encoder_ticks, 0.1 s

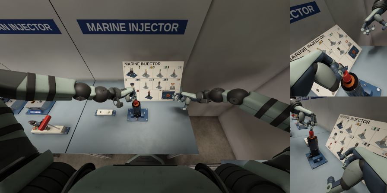R joints 112 73 53 114 24 -26 -54, 424 -183 180, -34 60 -73, 87 49 0, 35, tips 13 7 93, 13 71 93, 5 37 62, -8 34 55. L joints 133 38 28 128 -3 11 -40, 443 55 203, -6 -44 -89, -85 49 -18, 0, tips 18 -37 68, 15 -39 104, 5 -37 63, -9 -34 56. Torso joints 775. Base. Head 0 54. Camera 126 -1 678, 58 0 -81, 0 -100 0
3320,2881,2654,3346,2316,1752,1435,35,13,7,93,13,71,93,5,37,62,-8,34,55,3557,2482,2371,3502,2012,2168,1590,0,18,-37,68,15,-39,104,5,-37,63,-9,-34,56,775,0,0,2048,2049,2668

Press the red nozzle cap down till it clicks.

3318,2877,2655,3340,2314,1749,1436,35,12,7,93,13,72,93,5,37,62,-8,34,56,3527,2475,2368,3493,2004,2177,1575,0,18,-37,68,14,-42,105,6,-36,63,-9,-34,56,774,0,0,2048,2049,2667
